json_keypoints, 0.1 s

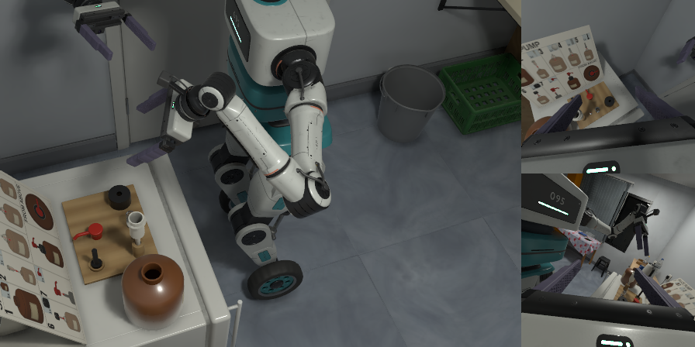R 415 -40 273, -41 91 -7, 86 41 30, 128. L 458 293 331, 56 -34 -75, -35 -92 15, 128. Base. Camera 611 1289 1522, -26 -55 -79, -95 30 10
{"right": {"points": [463.8, -149.7, 281.2, 351.0, -70.8, 251.0, 478.7, -10.2, 294.7]}, "left": {"points": [390.1, 333.5, 421.5, 431.7, 224.5, 342.5, 483.5, 361.2, 319.7]}, "base": [0.0, 0.0, 0.000]}

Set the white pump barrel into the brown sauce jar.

{"right": {"points": [463.8, -149.7, 281.3, 351.0, -70.8, 251.1, 478.7, -10.2, 294.8]}, "left": {"points": [406.0, 346.8, 403.2, 454.0, 247.1, 315.9, 488.6, 389.8, 297.5]}, "base": [-0.2, 0.0, 0.000]}
